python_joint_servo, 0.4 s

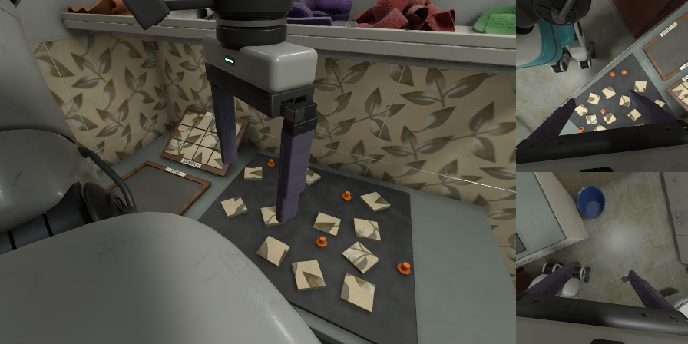R joints 135 61 -118 102 -67 98 -142, 419 -336 219, 0 0 -100, 0 -100 0, 128. L joints 8 124 30 130 -40 93 -132, 250 277 274, 0 0 -100, 0 100 0, 128. Torso joints 314. Base. Head 56 38. Camera 118 72 476, 44 65 -62, 83 -56 0
right.servo_j([2.361, 1.061, -2.064, 1.787, -1.171, 1.705, -2.480])
right.gripper.move(0.128)
left.servo_j([0.142, 2.171, 0.525, 2.266, -0.691, 1.622, -2.299])
left.gripper.move(0.128)
torso.move(0.314)
base.move(0.000, 0.000, 0.000)
head.move(0.978, 0.663)

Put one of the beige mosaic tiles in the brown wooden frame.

left.servo_j([0.173, 2.145, 0.481, 2.259, -0.715, 1.627, -2.290])
